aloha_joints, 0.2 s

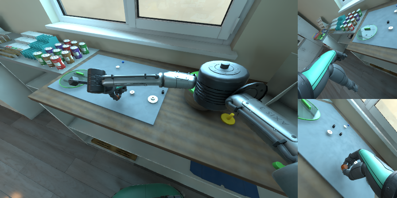R joints 95 -1 -96 79 44 -87 95, 554 118 50, 5 -3 -100, 98 -20 5, 8, tips 15 35 124, 24 61 125, 6 55 125, -10 40 59, -21 40 54. L joints 13 52 37 135 48 -115 37, 389 429 212, 0 0 -100, -86 -51 0, 96, tips 15 12 123, 21 -106 124, 4 -106 125, -13 -107 122, -28 -104 102. Torso joints 185. Base. Head -4 37. Camera 172 -6 448, 67 -6 -74, -7 -100 2
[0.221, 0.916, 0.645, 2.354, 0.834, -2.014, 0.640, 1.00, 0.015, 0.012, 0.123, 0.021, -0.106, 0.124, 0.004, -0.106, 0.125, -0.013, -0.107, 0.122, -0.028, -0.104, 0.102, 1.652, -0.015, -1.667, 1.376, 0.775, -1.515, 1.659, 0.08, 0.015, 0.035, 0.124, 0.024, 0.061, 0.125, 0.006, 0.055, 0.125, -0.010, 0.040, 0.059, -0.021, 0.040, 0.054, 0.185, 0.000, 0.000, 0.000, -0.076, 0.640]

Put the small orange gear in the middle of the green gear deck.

[0.221, 0.916, 0.645, 2.354, 0.834, -2.014, 0.640, 1.00, 0.015, 0.012, 0.123, 0.021, -0.106, 0.124, 0.004, -0.106, 0.125, -0.013, -0.107, 0.122, -0.028, -0.104, 0.102, 1.665, -0.013, -1.651, 1.382, 0.785, -1.531, 1.648, 0.00, 0.016, 0.051, 0.119, 0.022, 0.051, 0.122, 0.006, 0.049, 0.122, -0.010, 0.040, 0.058, -0.021, 0.041, 0.053, 0.185, 0.000, 0.000, 0.000, -0.078, 0.640]
